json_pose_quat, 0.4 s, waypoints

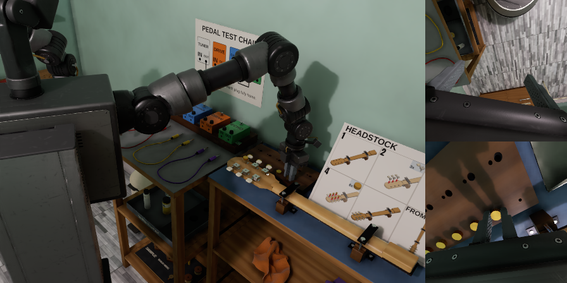R 127 -770 45, 0 0 -100, -99 -12 0, 18. L 454 -52 211, 0 0 -100, 0 100 0, 110. Base. Camera -745 -138 829, 79 -30 -53, -33 -94 3
{"right": {"position": [0.127, -0.770, 0.045], "rotation": [0.001, 0.749, -0.662, 0.001], "gripper": 0.018}, "left": {"position": [0.454, -0.052, 0.211], "rotation": [0.000, 0.000, -1.000, 0.000], "gripper": 0.110}, "base": [0.000, 0.000, 0.000]}

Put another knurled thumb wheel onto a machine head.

{"right": {"position": [0.130, -0.764, 0.079], "rotation": [0.001, 0.826, -0.563, 0.001], "gripper": 0.000}}
